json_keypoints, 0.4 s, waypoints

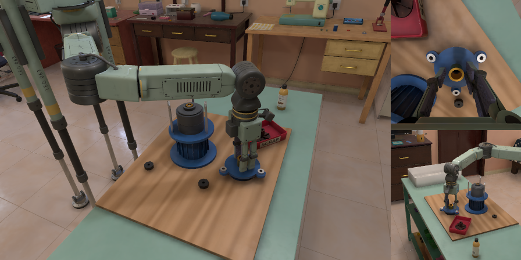R 808 73 60, 0 0 -100, 88 -47 0, 43. Base. Camera 1096 -421 572, -56 59 -58, 76 65 -6
{"arm": {"points": [808.0, 73.0, 179.9, 780.2, 87.7, 59.9, 835.5, 57.9, 59.9]}, "base": [0.0, 0.0, 0.000]}

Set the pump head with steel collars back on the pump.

{"arm": {"points": [808.0, 72.9, 179.8, 798.0, 78.3, 59.8, 818.1, 67.4, 59.8]}, "base": [0.0, -0.1, 0.000]}
